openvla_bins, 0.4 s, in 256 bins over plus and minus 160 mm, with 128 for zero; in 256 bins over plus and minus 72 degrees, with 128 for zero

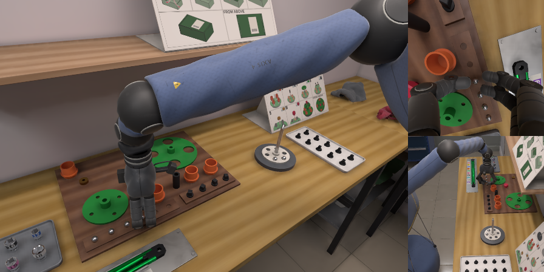R -156 203 660, -5 84 55, 23 54 -81, 18, tips 0 -21 158, 15 20 160, -15 19 160. Base. Camera 574, 6 -83 -55

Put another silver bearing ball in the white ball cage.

128 136 134 128 128 128 12 128 132 129 128 123 128 128 123 128 128 128 128
